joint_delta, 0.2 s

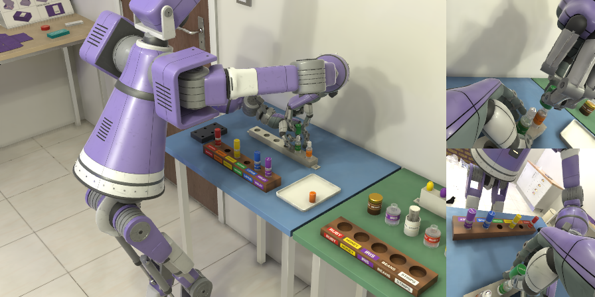R joints 110 31 -113 64 137 -81 -111, 494 -149 947, 0 0 -100, -67 74 0, 12, tips 15 35 124, 24 62 125, 6 61 124, -10 42 56. L joints 67 17 -74 68 108 -23 6, 504 -137 869, -32 -78 -53, -92 38 0, 34, tips 15 -22 124, 24 -71 126, 6 -72 126, -10 -40 66. Torso joints 478. Base. Camera -742 -1316 1868, 53 68 -51, 78 -63 -3

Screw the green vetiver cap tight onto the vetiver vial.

R482477507463501494485488t503518493i498490497m500491496r500499501 L499499501498501499498501t500500500m500500500r500500499 B500500500
